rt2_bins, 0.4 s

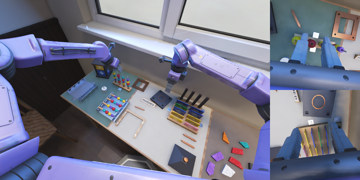R 520 -140 183, 0 0 -100, 91 -42 0, 60. L 641 188 164, 42 -21 -88, -38 -93 4, 30. Base. Head 7 52. Camera 124 9 625, 61 8 -79, 12 -99 0

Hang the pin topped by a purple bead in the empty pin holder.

0 128 128 128 128 128 128 93 125 124 135 119 167 167 217 128 128 128 128 128
